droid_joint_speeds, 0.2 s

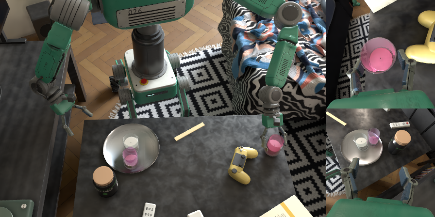R joints 126 0 -35 125 -72 68 -160, 455 -381 199, 54 45 -72, 64 -77 0, 94. L joints 79 49 66 83 29 27 77, 672 391 50, 71 -6 -70, -8 -100 0, 80. Torso joints 52. Base. Camera 1226 -252 1316, -56 15 -82, 26 96 0

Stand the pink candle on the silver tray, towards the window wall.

[0.00, 0.00, 0.00, 0.00, 0.00, 0.00, 0.00, 0.19, -0.11, -0.11, 0.05, -0.21, -0.07, -0.07, 0.07, 0.66, 0.000, 0.000, 0.000, 0.00]
